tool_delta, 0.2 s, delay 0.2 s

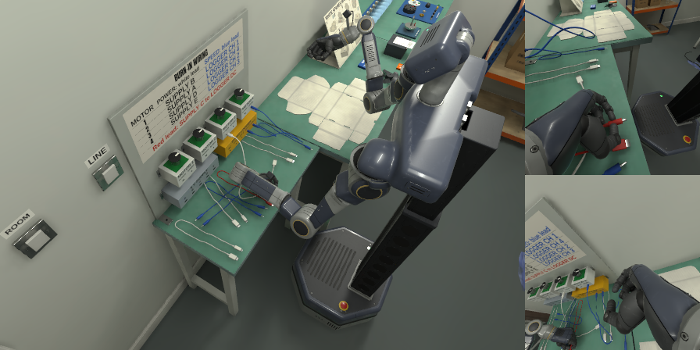R 228 844 1195, -54 48 -69, -67 26 70, 6, tips 17 32 106, 18 63 108, 6 43 74, -10 40 66, -21 39 60. L 76 1193 768, 37 87 -31, -38 -16 -91, 0, tips 18 -34 107, 20 -54 109, 7 -43 67, -10 -40 60, -21 -40 54. Base. Camera 1216, 2 81 59, 100 -2 0

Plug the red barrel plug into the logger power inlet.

R500500500500500500501t500500500i500500501m500500500r500500500l500500500 L521478468514507466500t500493496i500507496m500500497r500499498l500498497 B500500500
